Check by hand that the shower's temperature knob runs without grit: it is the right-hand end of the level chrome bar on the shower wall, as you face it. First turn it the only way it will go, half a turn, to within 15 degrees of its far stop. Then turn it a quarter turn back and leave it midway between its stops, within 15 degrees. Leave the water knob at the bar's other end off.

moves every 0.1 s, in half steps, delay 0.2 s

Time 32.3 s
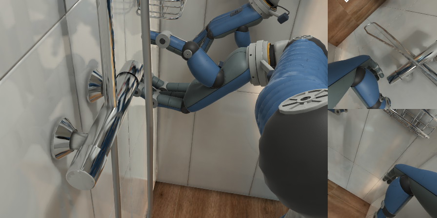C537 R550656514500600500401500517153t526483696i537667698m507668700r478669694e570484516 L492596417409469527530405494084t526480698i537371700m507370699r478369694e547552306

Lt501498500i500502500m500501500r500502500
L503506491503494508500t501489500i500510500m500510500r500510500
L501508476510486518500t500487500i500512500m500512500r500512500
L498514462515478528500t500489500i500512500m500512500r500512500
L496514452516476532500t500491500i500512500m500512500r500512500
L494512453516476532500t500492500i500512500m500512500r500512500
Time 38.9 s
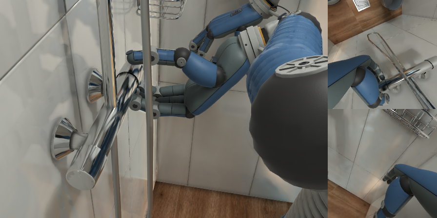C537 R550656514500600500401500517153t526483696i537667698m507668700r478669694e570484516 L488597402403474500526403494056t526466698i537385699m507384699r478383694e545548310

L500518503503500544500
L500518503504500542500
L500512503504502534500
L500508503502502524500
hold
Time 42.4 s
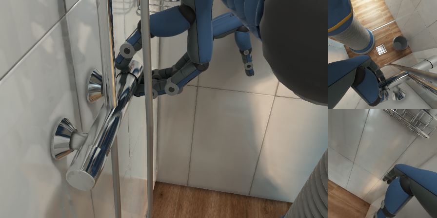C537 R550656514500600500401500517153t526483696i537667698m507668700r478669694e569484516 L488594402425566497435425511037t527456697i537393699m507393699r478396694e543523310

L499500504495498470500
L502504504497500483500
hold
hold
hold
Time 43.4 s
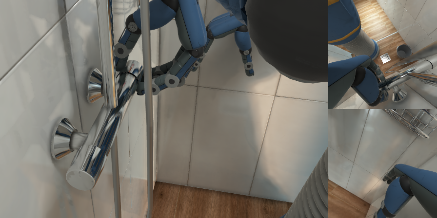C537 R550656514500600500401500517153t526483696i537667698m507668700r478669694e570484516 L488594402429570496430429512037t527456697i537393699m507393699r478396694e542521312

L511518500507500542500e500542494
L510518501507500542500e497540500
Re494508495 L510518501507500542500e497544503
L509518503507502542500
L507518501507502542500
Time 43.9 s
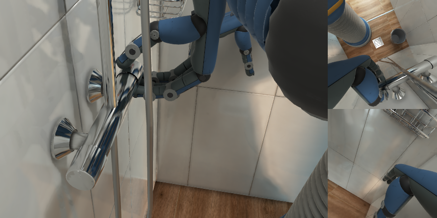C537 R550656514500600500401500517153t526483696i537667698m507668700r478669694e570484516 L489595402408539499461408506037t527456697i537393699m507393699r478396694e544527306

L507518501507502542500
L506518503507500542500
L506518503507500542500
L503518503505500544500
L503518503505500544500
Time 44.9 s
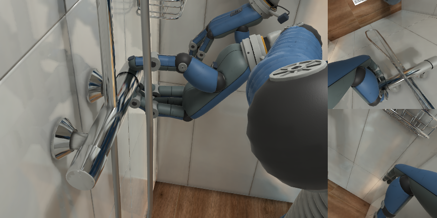C537 R550656514500600500401500517153t526483696i537667698m507668700r478669694e570484516 L489597402405467500533406494037t526455697i537392699m507392699r478396694e544550312

L497514503505500541500
L497512503505500535500
L499508504501502523500
hold
L503502503
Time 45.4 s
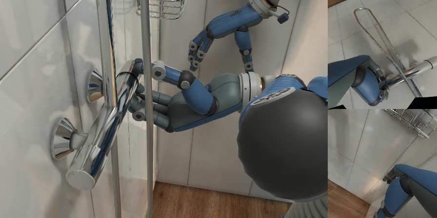C537 R550656514500600500401500517153t526483696i537667698m507668700r478669694e570484516 L488598402419441497559420490037t526455697i537392699m507392699r478396694e545559317

hold
hold
L504502504t501488497i500507498m500504499
L507504504t499500500i500501500m500501500
L514508505t500501500i500499500m500498500r500498500
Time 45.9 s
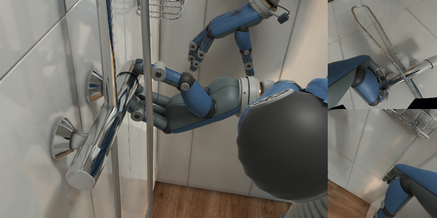C537 R550656514500600500401500517153t526483696i537667698m507668700r478669694e570484516 L488598402420440498560421490037t527455697i537392699m507392699r478396694e545560318

L527512506t500502500i500497500m500497500r500497500
L547520509496506502500t500503500i500496500m500496500r500495500
L564528511490512502500t500509500i500492500m500492500r500488500
L578536511486518503500t500517500i500485500m500485500r500485500
L585540512485520505500t500522500i500480500m500481500r500484500
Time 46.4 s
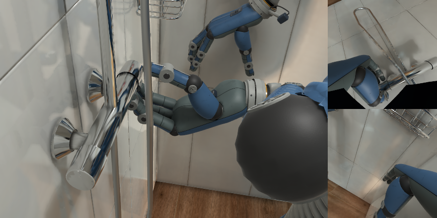C537 R550656514500600500401500517153t526483696i537667698m507668700r478669694e570484516 L493600403420440500559420489045t526459697i537388700m507388699r478391694e545562319

L581538510485520505500i500486500r500483500e512524490
L571534512486518503500i500493500m500492500e521532478
L553524508489512503500e521528475
L536518506493508502500e511512486
L518508504497504503500
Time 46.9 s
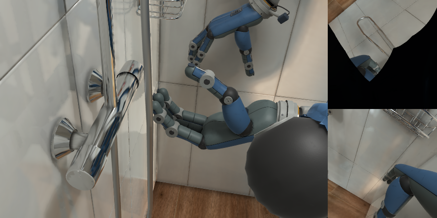C537 R550656514500600500401500517153t526483696i537667698m507668700r478669694e570484516 L511608406422440520559420490089t526483698i537368700m507367699r478367694e549570316

hold
hold
hold
hold
hold
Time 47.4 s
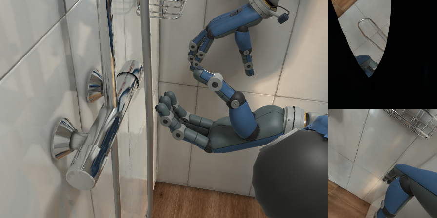C537 R550656514500600500401500517153t526483696i537667698m507668700r478669694e569484516 L513609406423440521559420490090t526483697i537368700m507367699r478366694e550571316

hold
hold
hold
hold
hold
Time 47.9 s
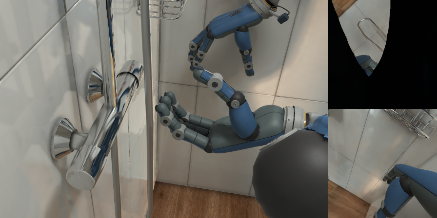C537 R550656514500600500401500517153t526483696i537667698m507668700r478669694e569484516 L513609406423440521559420490090t526483697i537368700m507367699r478366694e550571316

done
